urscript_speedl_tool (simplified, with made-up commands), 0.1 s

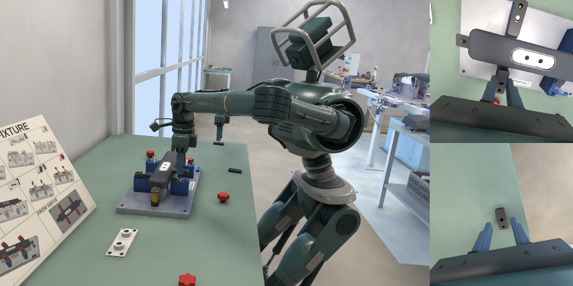R 53 443 1656, 0 100 0, 15 0 99, 40. L -80 377 997, -1 100 0, 5 0 100, 21. Base. Camera 482, 2 28 96, 100 -7 0

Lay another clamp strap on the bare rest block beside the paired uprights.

right: speedl(in_tool([0.000, 0.000, 0.000, 0.00, 0.00, 0.00]), a=5)
right: rq_move(162)
left: speedl(in_tool([0.001, 0.001, 0.022, 0.00, 0.00, 0.00]), a=5)
left: rq_move(253)
set_base([0.000, 0.000, 0.00])
